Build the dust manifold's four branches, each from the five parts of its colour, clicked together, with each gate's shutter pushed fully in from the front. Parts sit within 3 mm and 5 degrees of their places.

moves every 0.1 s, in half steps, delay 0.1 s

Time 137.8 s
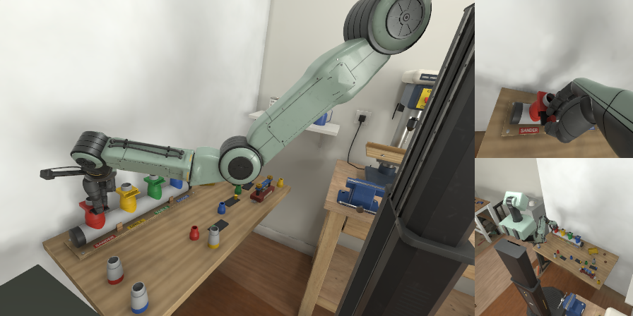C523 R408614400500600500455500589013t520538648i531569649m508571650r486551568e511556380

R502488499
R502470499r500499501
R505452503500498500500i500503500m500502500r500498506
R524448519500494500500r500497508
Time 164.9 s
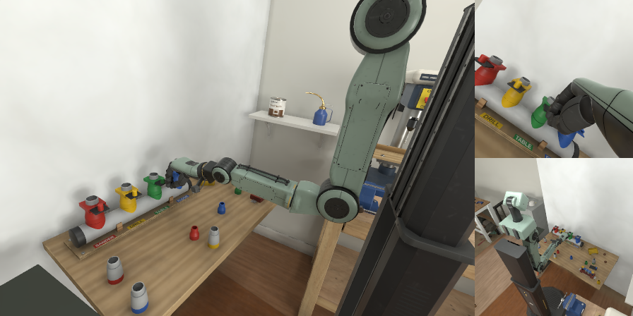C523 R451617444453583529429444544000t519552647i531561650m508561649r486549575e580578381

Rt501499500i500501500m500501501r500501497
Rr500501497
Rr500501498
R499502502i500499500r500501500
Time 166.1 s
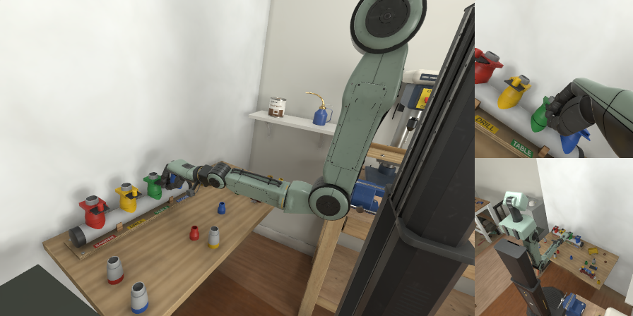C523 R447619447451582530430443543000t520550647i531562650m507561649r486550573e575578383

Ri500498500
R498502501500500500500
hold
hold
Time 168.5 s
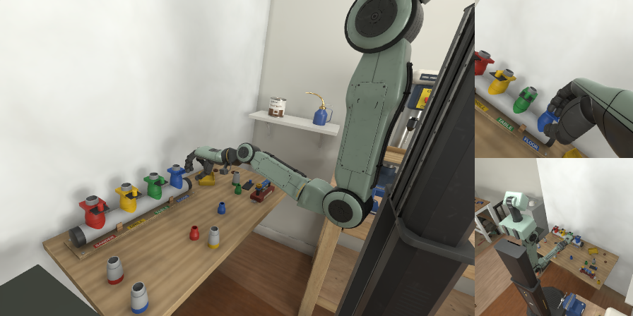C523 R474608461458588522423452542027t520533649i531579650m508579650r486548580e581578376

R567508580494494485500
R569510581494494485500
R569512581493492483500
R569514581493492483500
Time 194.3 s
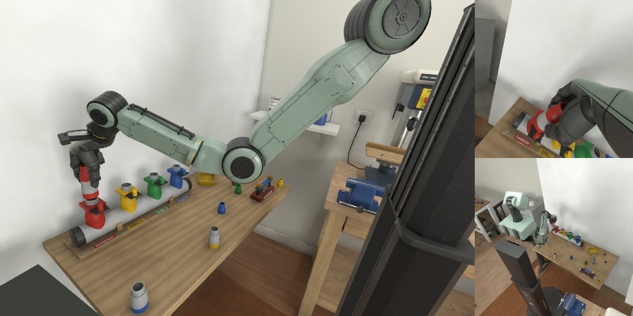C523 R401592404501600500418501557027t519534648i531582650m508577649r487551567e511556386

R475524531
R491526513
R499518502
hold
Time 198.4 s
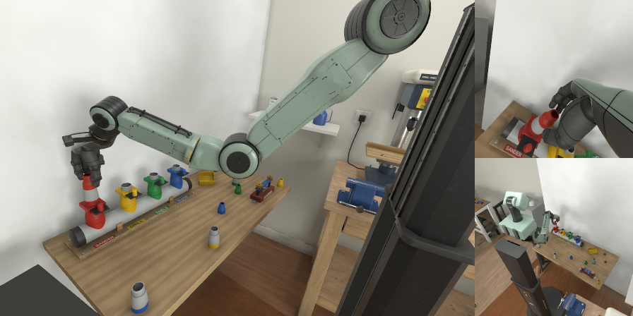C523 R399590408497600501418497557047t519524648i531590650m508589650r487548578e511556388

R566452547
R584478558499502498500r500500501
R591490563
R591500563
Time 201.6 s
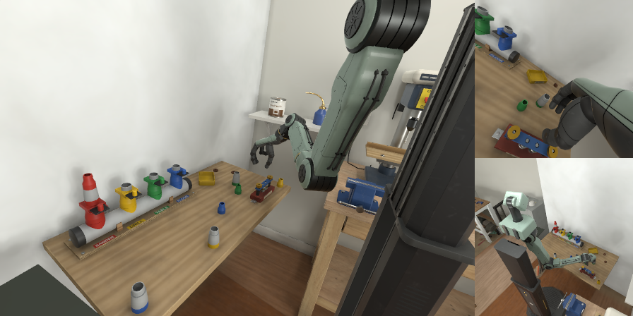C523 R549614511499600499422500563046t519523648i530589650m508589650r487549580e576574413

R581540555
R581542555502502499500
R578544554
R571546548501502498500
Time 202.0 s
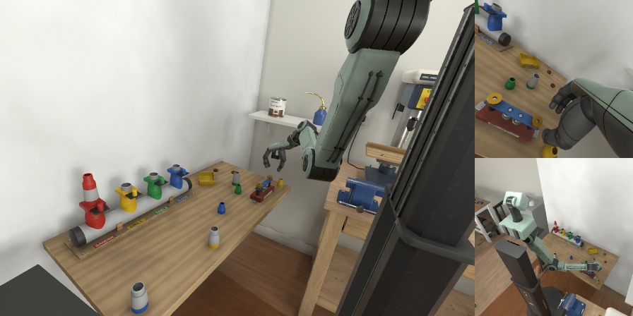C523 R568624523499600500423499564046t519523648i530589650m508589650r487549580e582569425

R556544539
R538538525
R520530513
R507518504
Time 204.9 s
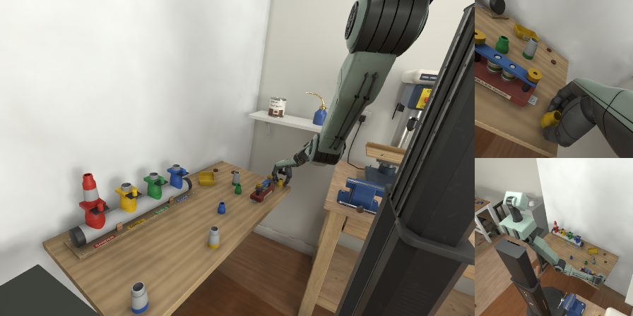C523 R579648531500600500423500564028t519531649i531578650m508578650r487548579e587563436

Rt501513497i499493498r500500496
R500496500t502515496i499492498m500494497r500500497
R500476500498498501500t502517496i499490498m499492497r500500497
R498448499500494500500t502518495i499490497r500500497
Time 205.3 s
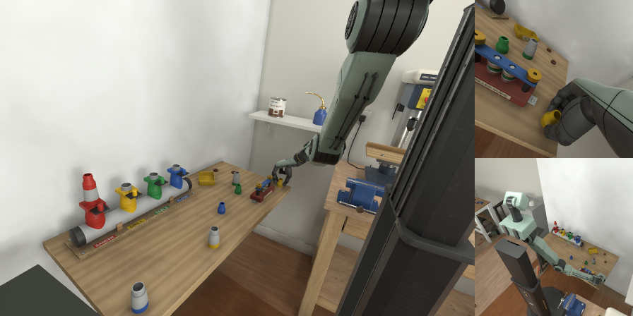C523 R579646531500600500423500564027t519532648i531578650m508578649r487549574e587563436

R492422494500488500500t502520495i499488497m500491497r500501497
R483404484500480500500t502523493i498487496m500490496r500501497
R472402472500476500500t503526492i498486496m500489496r500501497
R461410463498474501500r500501497
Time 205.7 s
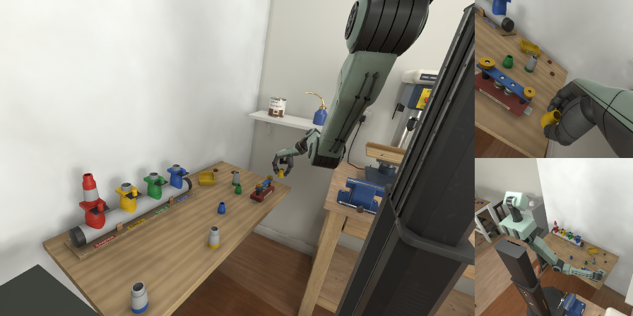C523 R576627528501600501415500553026t519532648i531578650m508577649r487550570e586566431

R450420451496472501500t503527492i498485496m499488496r500501498
R441432441498472501500r500502498
R438448431498470501500
R434460424498470501500
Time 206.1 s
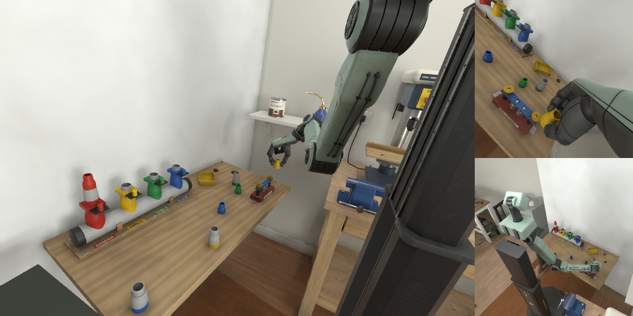C523 R564612515501600501406500534025t519533648i531578651m507576649r487552567e581569425

R431470421498470501500
R430478417496468501500
R432488415497468503500
R434494414499468502500
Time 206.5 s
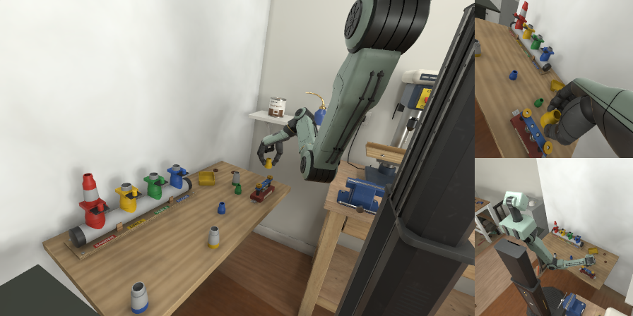C523 R549607497501600501401500512025t519533648i531578651m507576649r487552567e576573416

R435500412498466501500
R437504411498466501500
R437508411496468501500i497484495m500490496
R439510411496468501500
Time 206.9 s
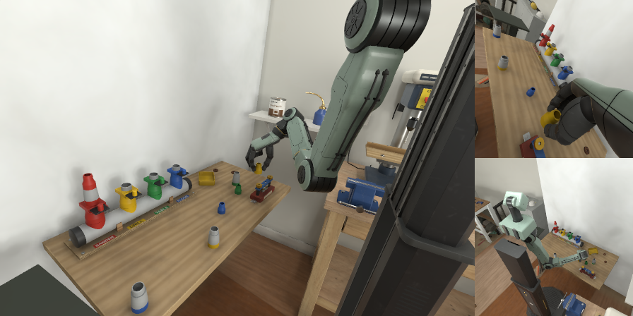C523 R535607478501600500401501487025t519533648i531578651m507576649r487552567e573576406

R439512409499468502500
R440514408499468502500
R442516408499468502500
R444518407499468502500
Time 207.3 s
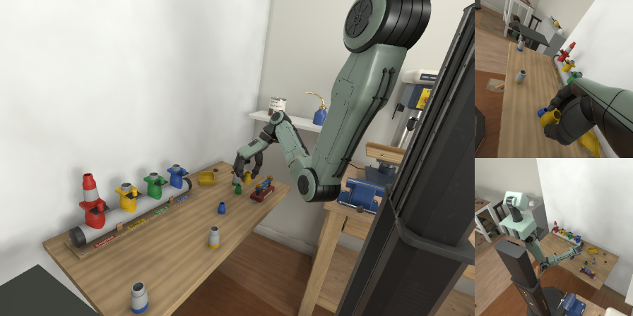C523 R522610458501600501407501464025t519533648i531578651m507576649r487552567e571578395

R444520407498468501500
R444522407498470501500
R446522407499472502500
R450522406499472502500
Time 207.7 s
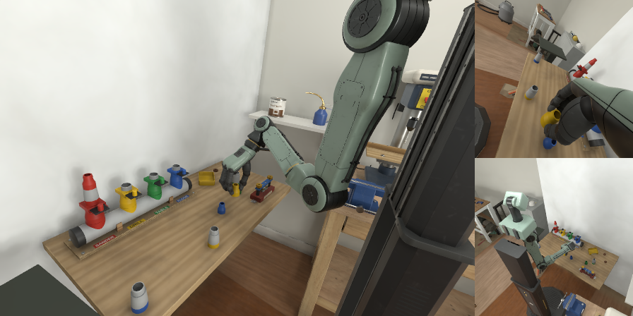C523 R511614438501600501417501444025t519533648i531578651m507576649r487552567e573578386

R452526405499472502500
R455530407497474503500
R459530416497478503500
R467532430499482502500
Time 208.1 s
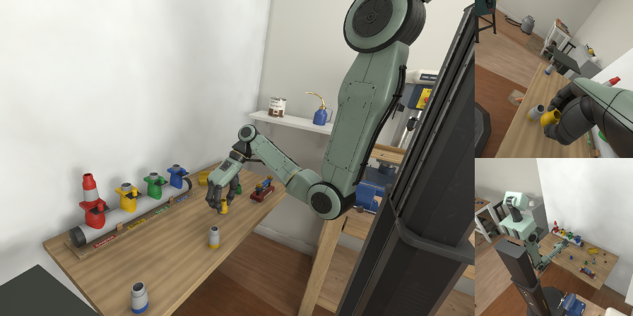C523 R501620418501600501430501429025t519533648i531578651m507576649r487552567e576578382

R477532452499486502500
R487528473498490501500
R493516487
R499506496t503523494i498485495m500491497
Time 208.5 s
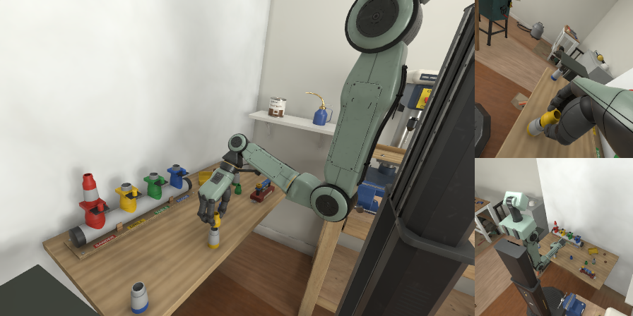C523 R497626411501600500435501424025t519533648i531578651m507576649r487552567e577578381

R500502500499500502500t503518496i498487496m501494498
R500500500t503518495
R500500500
R502508499497500505500
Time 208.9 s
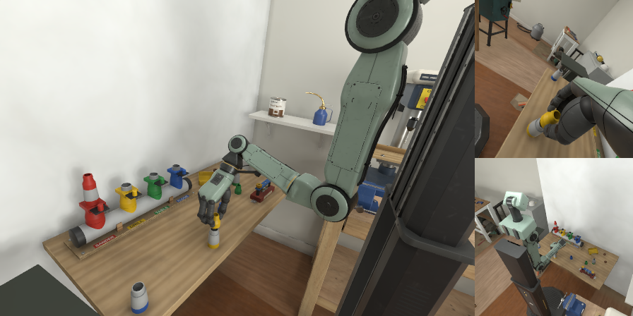C523 R497626411500600500435500424025t520532649i531578650m508576650r487552567e577578381

R502518499496500507500
R502522499
R502522499
R500522500
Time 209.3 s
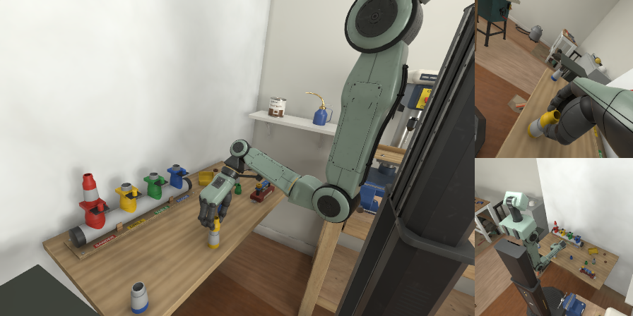C523 R498630411497600498436496424025t520532649i531578650m508576650r487552567e578578380

R500522500
R502522499
R504526499
R506530498499500498500t502520495
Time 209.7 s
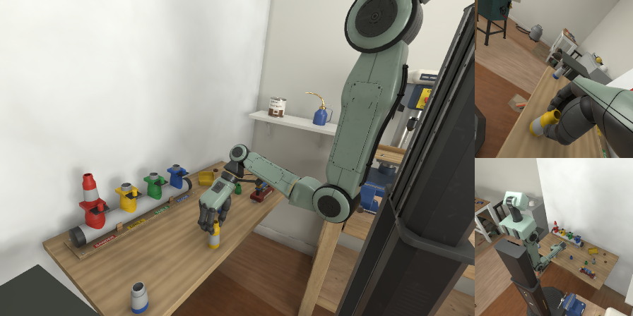C523 R498634411496600498436496424026t520532649i531578650m508576649r487552567e578578380

R506538498t502523493m499491496
R506536498499500496500t503526492i498486496m499489496
R506528498t503527492i498485496
R505510497
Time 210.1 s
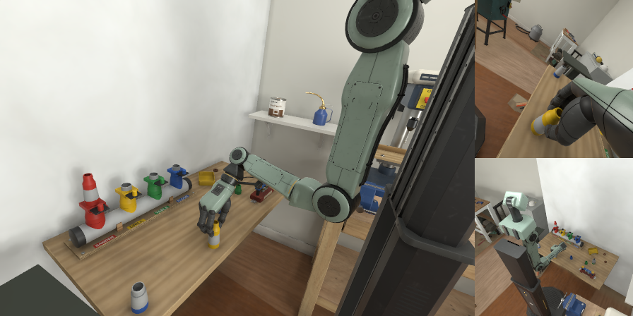C523 R498636411497600497435496424025t518533648i531579650m507576648r487552567e578578380

R503496497
R502490499500500500500
R498486501
R498484501t503519495i498487496m500492497
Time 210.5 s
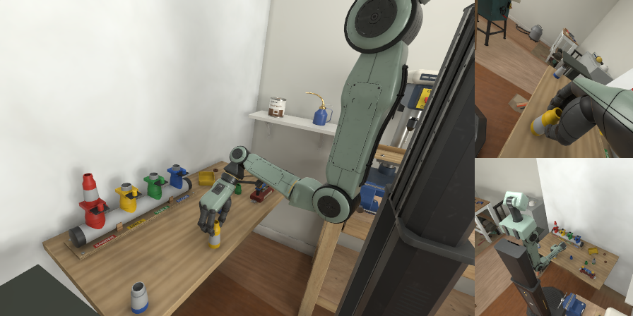C523 R498635411497600497435496424025t518533648i531579651m507576649r487552567e578579380

R498486501t503518495i498488496
R500492500
R500496500
Rt503520495
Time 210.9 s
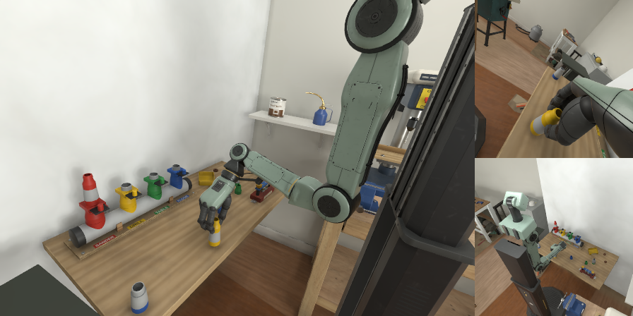C523 R498633411497600497435496424026t518532648i531579650m507576649r487552567e578578380

Rt503523493i498487496m500491496
R500502500t502518495i498489497m500493497
R500514500t501506499i499496499m500498499
R500522500t500499500i500501500m500501500
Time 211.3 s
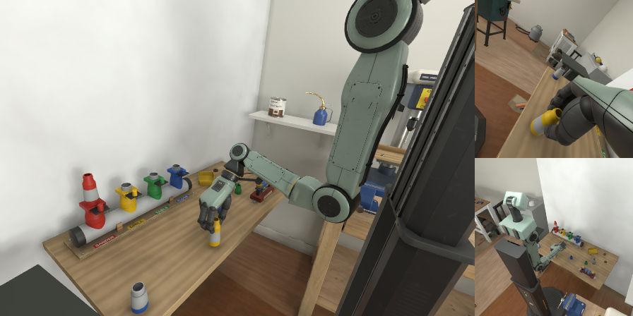C523 R498634411497600497435496424026t518532648i531579650m507576649r487552567e578578380

R500516500
Ri500501500m500501500
Rt500499500i500501500m500501500
Rt500497500i500503500m500503500
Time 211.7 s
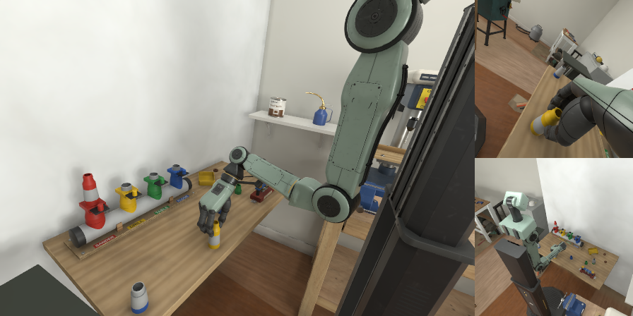C523 R498636411497600497435496424030t518530649i531581650m507578649r487552567e578578380

R500504500t501495500i500505500m500507501r500498504
R499510498502500499500t501497500i499504500r500497507
R499516498503500497500t501500500i499501500r500497508
R499520498503500495500m501501500r500499507
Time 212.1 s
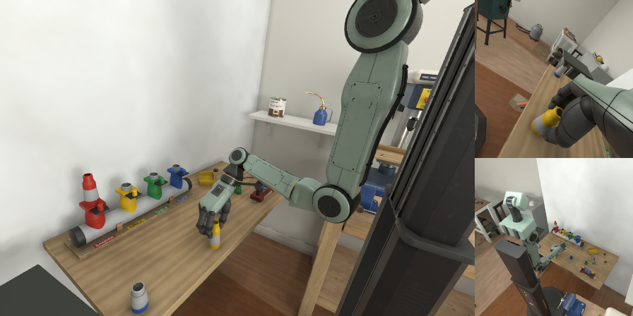C523 R498638410498600499435498424039t519527649i531585650m507584650r487549574e578578380

R499520498r500500505
R501516498501500498500r500500503
Rr500500502
hold
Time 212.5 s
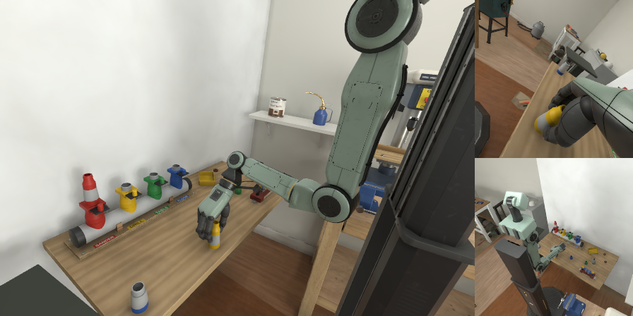C523 R498641410500600500435500424038t519528649i530585650m508584650r487548579e578578380

R500500500
hold
Rt500502500i500497499m500498500
R500502500t500505500i500493499m500495500
R500504500i500494500
Rt501500500i500501500m500495500
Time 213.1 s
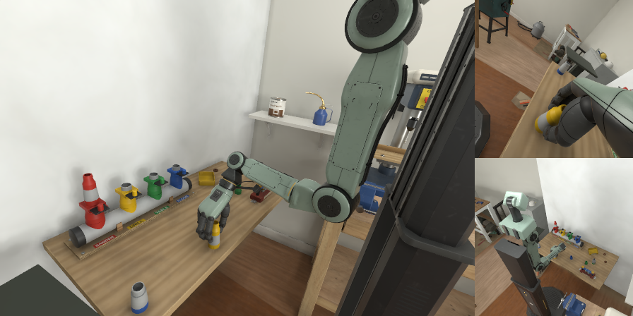C523 R498641410500600500435500424032t519530649i531581650m508581650r487549579e578578380

Rt501499500m500495500
Rt501506499i500496499m500498499
Rt501516496i499491498m499495497r500500497
Rt501517496r500500496
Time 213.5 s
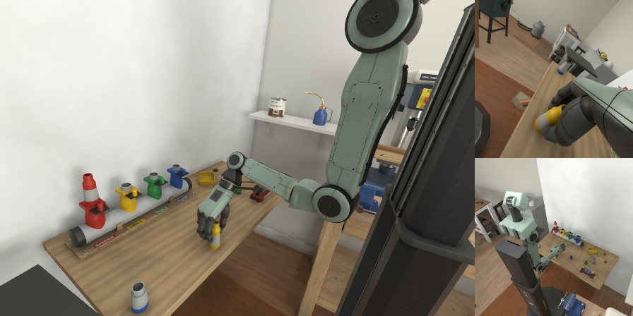C523 R498642410500600500435500424031t520530649i531580650m508579650r487549579e578578380

R500498500t501518496i499491498m500494498
R496476501500504500500t501519496i499490498m500493498r500500497
R486452504500508500500t502519495r500500497
R459438511500520500500t502519495i499489497m499491497r500500497
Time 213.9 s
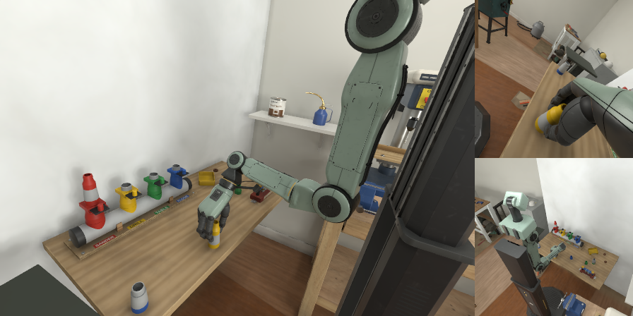C523 R497638410500600500434500425029t519532648i531580650m508579650r487549575e578578380

R434434517500532500500t502520495i498488497r500501497
R423440521500536500500t502523493i498486496m500489496r500501497
R421448523501538502500t502526492r500501497
R425452522501538502500i498486496r500501497
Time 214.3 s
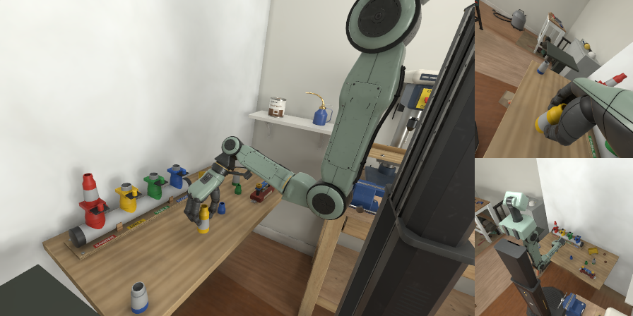C523 R483625414501600500418500443028t519532648i531580650m508578649r487550571e572578385

R428454519501536502500
R428458519501536502500
R428460519500538500500t503525492r500501499
R428460519500538500500
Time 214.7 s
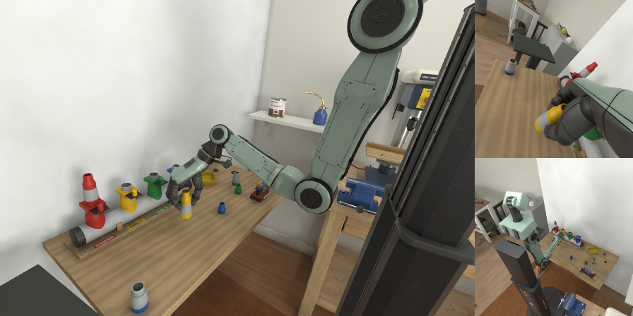C523 R467615419500600500405500468028t519532648i531580650m509579649r487551568e563578390

R428462519501538502500
R430462518501538502500
R430460518501536502500
R430462518501536502500
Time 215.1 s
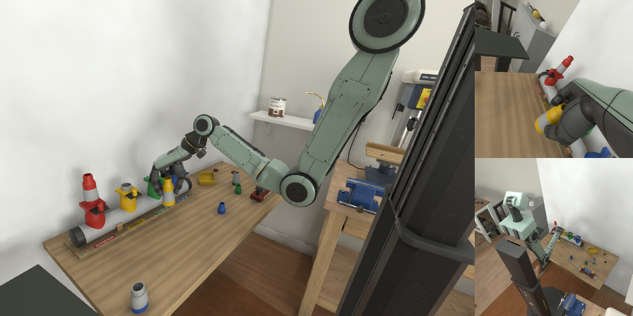C523 R451606423501600500400501497028t519532648i531580650m509579650r487551568e552575394

R428462519501538502500
R425462520501538502500
R423462520502536501500
R420462519502536499500
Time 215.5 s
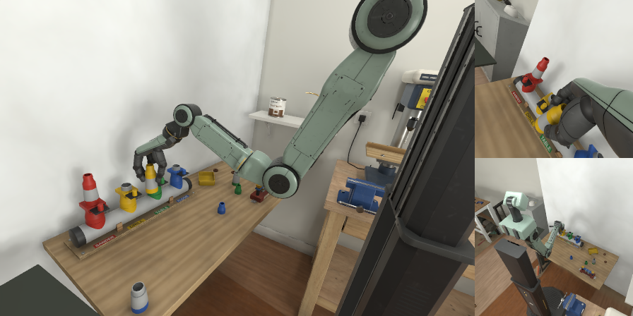C523 R435598428500600499403500526028t519532648i531580650m509579650r487551568e538571397

R418464518500536500500
R422478517501534502500
R433498514502528501500
R460518506502520501500
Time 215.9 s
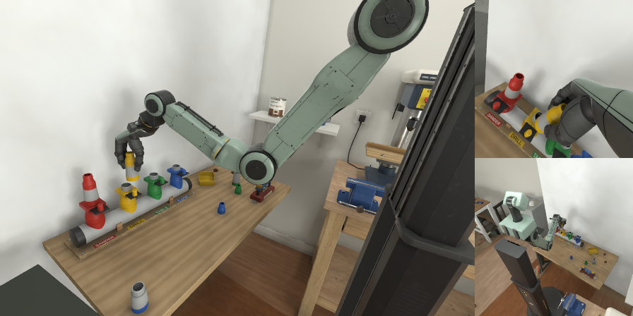C523 R417592432500600499413500550028t519532648i531580650m509579650r487551568e522562398

R486530502501514502500
R500522500
hold
hold
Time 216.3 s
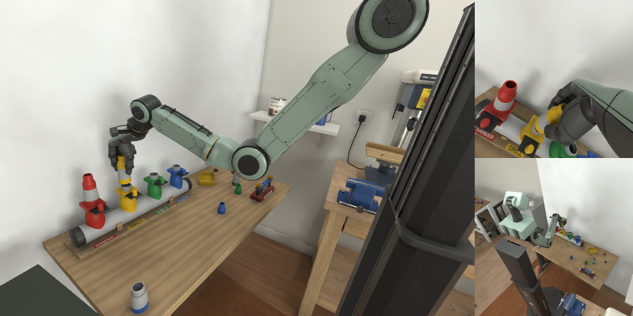C523 R413597432500600500418500557028t519532648i531580650m509579650r487551568e521562397

R501502502
R500504500
R502510501
R506518500501500502500
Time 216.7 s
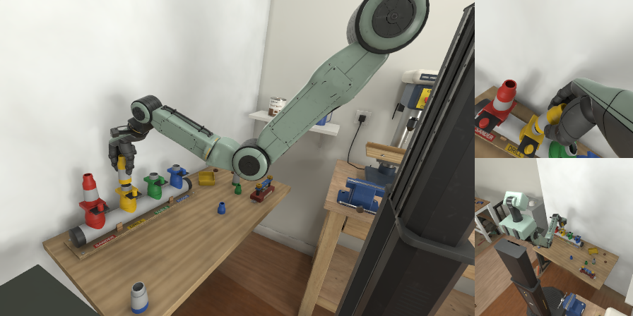C523 R413597432500600500418500557028t519532648i531580650m509579650r487551568e522562397

R504522501
R502522501
R500520500
R500522500
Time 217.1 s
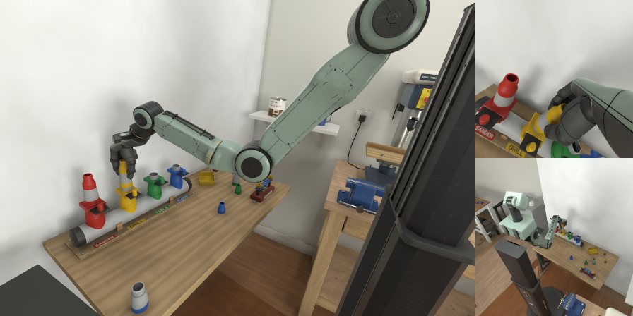C523 R414602433499600500418499557028t519532648i531580650m509579650r487551568e523563397

R502524499
R502526499
R504536499
R506544498499500496500
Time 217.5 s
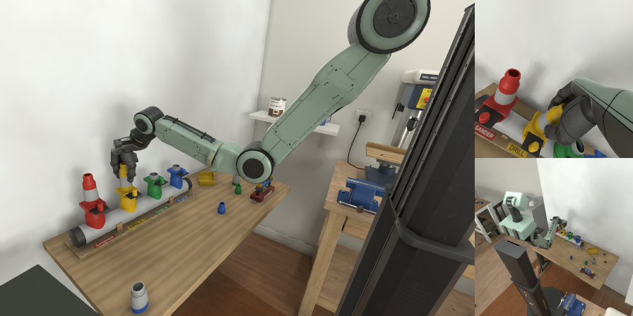C523 R414605433497600500418498557028t519532648i530580650m509578649r487551568e524564397

R506546498
R504540499
R504528501
R502516501499500496500
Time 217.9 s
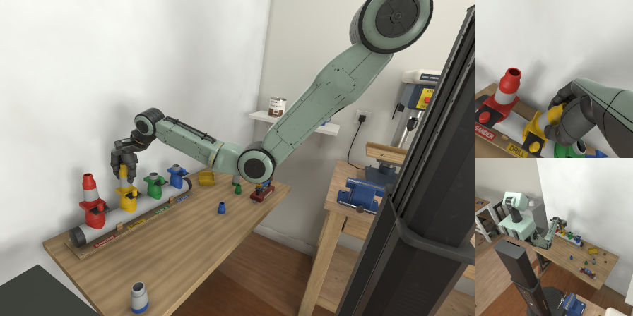C523 R414605432497600500418498557028t519532648i530580650m508578649r487551568e524564397

R502508499
R502502499
R500498500500500500500
R500496500
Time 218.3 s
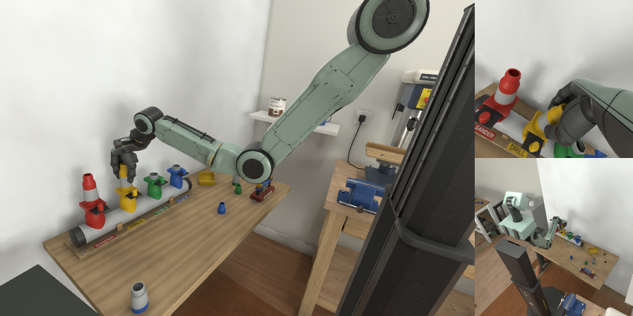C523 R414605432498600500418499557028t519532648i530580650m509578649r487551568e524564397

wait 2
R501500502t502513497i499493498m499494498
Rt500500499i500499500m500499500
Rt500499500i500501500m500501500
hold
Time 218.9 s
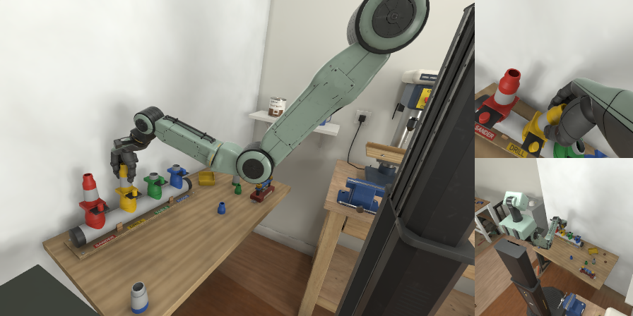C523 R414604433498600500418498557031t519530648i531580650m508579650r487551568e524564397

Rt500501500i500501500m500501500
R502500499t500500499i500501500m500502500
R502496499t500496500i500505500m500505500r500500501
R500488500t500493500i500508500m500508500r500498506
R500468500t501495501i500506500r500499506
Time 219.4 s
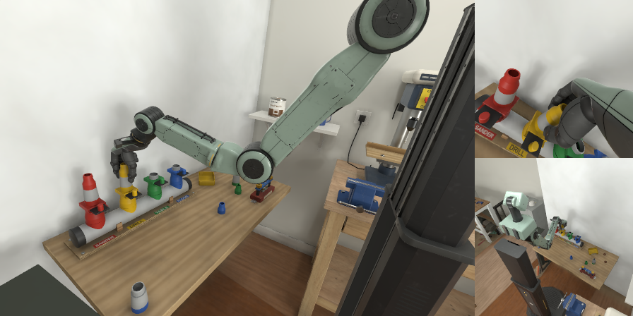C523 R414604433498600500418498557038t519527648i531585650m508583649r487551568e524564397

R500446500r500499507
R500420500r500499506
R505406505m500501500r500499505
R533422522r500499503
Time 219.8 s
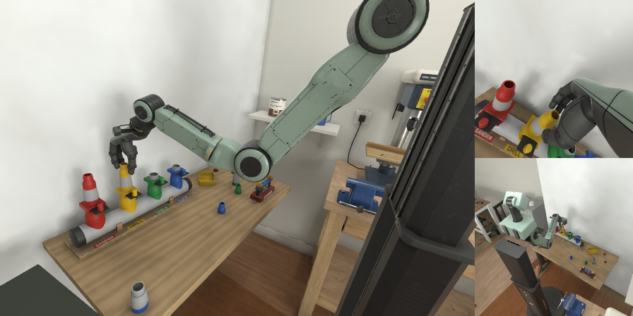C523 R414590433497600500418498557046t519523649i531589650m508588650r487549577e521562398

R563450543499500498500
R583478557
R591498561
R591512561
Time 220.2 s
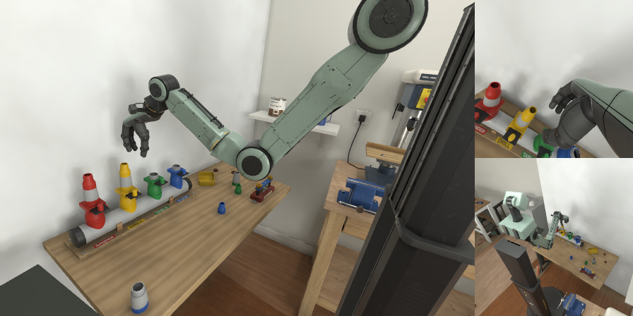C523 R428580442498600500418498557047t520523649i531589650m508589650r487548579e529566402

R588520559
R588526557
R586530558
R586532558
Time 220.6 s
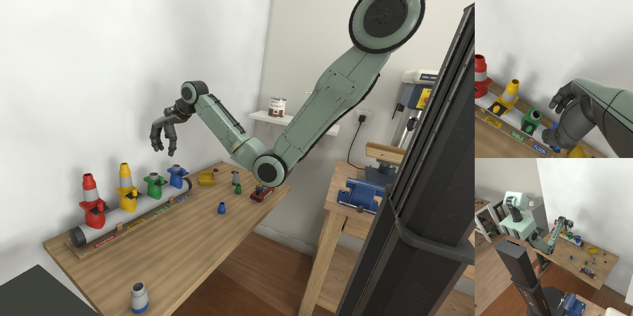C523 R448585455498600500418498557047t520523649i531589650m508589650r487548579e543571403

R586534558
R583536557
R581538555
R583542555
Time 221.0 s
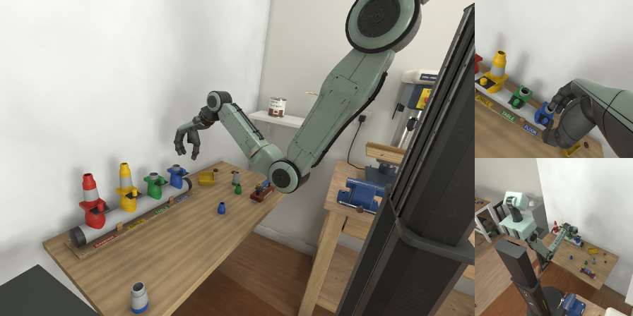C523 R467593468498600500418498557047t520523649i531589650m508589650r487548579e554574403

R581544555501500498500
R580546553
R580548553
R578550554499502498500
